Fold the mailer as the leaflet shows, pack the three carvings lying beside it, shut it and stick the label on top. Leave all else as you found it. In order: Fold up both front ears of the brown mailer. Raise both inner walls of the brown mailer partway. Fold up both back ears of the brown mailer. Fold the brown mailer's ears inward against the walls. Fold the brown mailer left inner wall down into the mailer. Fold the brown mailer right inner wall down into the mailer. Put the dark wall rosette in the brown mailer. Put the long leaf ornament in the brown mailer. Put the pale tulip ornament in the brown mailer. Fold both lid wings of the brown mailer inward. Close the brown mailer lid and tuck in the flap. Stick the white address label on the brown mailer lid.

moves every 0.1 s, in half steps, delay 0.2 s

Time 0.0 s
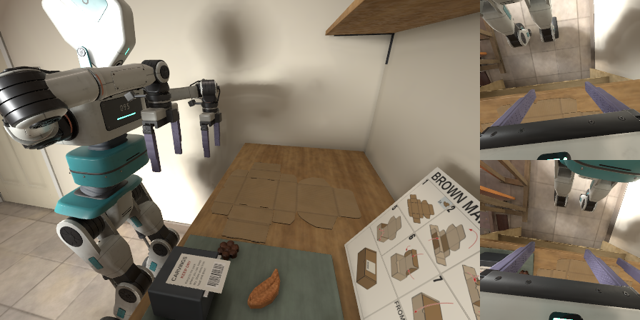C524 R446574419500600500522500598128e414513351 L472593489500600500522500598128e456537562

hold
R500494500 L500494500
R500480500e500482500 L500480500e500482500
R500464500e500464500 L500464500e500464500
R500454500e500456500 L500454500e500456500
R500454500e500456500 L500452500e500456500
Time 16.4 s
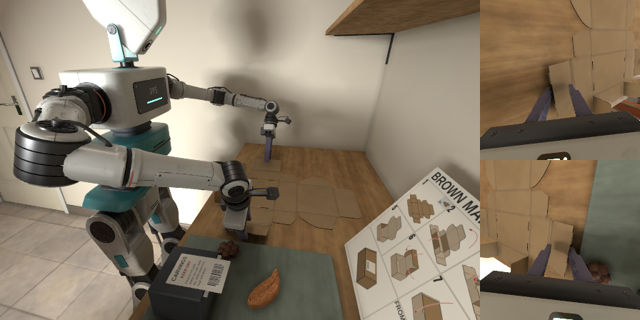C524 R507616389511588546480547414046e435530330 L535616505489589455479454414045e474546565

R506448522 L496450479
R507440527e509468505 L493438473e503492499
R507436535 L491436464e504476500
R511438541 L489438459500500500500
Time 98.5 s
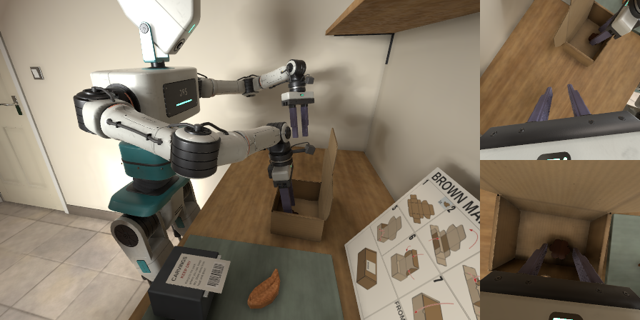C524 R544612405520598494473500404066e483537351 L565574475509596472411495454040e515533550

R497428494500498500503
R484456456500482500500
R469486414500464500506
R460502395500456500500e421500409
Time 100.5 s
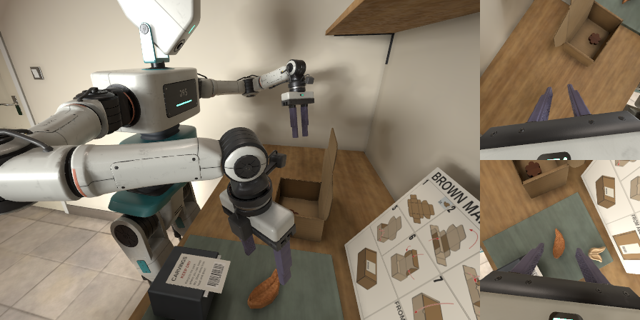C524 R517594336518597516567500426083e430530315 L565574475509596472411495454040e515533550

R506554506500490500487
R506572506500490500500e512510503
R504576505500494500500e514514504
R503572502
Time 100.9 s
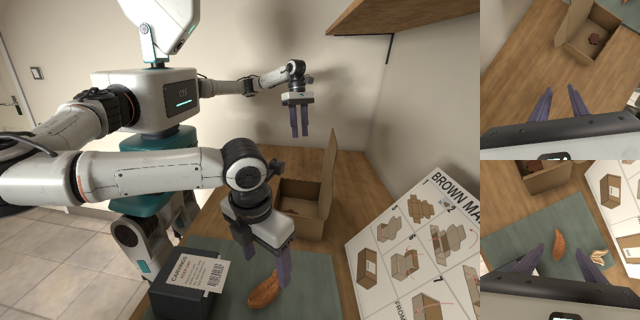C524 R517600337517597517570500428083e431532315 L564573475509596472411495454040e515533550

R500562500
R500534500
R500510500
hold
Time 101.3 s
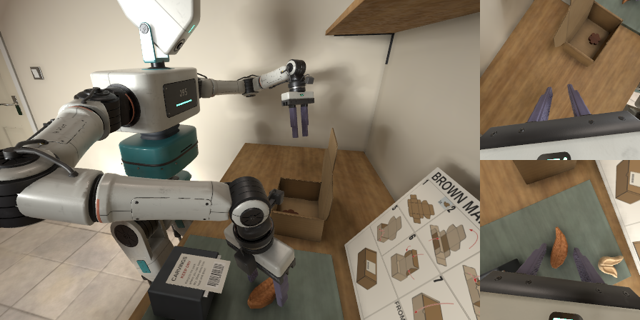C524 R518616337517597518572500430070e434535316 L565574475509596472411495454040e515533550

R500500500500498500478
hold
R500500500500500500500
hold
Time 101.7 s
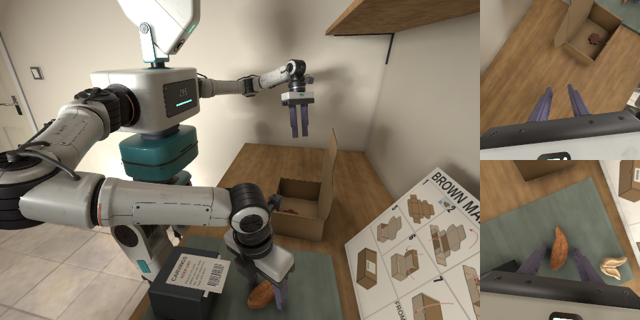C524 R518617337517597518572500431070e434536316 L565574475509596472411495454040e515533550

hold
R500500500500500500478
hold
hold
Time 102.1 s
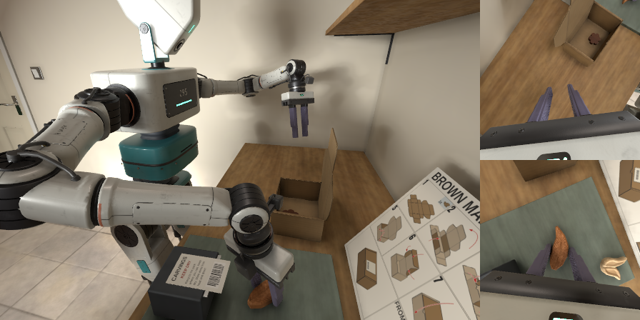C524 R518617337517597518572500431042e434536316 L565574475509596472411495454040e515533550

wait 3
R500452500
R501404503
R506390517500506500500
R515406537499514502500
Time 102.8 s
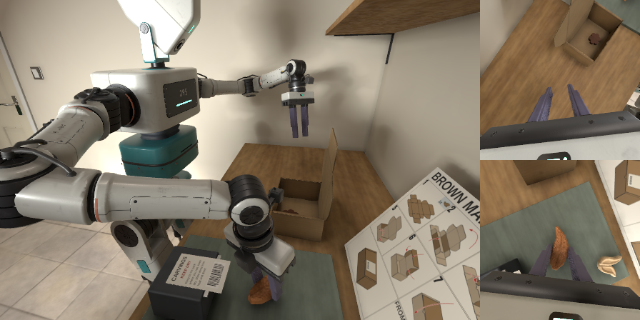C524 R518610337517597518572500431042e433535315 L565574475509596472411495454040e515533550

R531442565499524502500
R542476590502534501500e556490515
R545494601502538501500e567492521
R545500601501538498500e574494528
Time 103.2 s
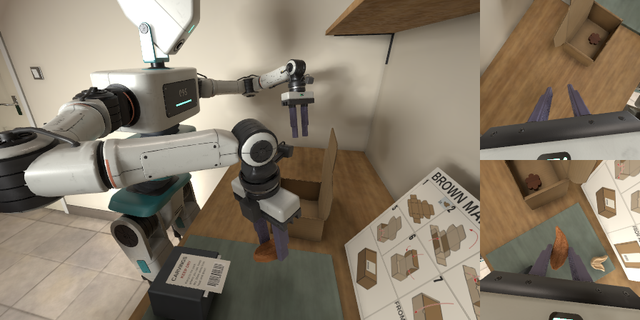C524 R523593348519597515562500421042e437530316 L564573475509596472411495454040e515533550

R545500601501538498500
R545500601500538500500
R546500599500538500500
R546500599501540498500
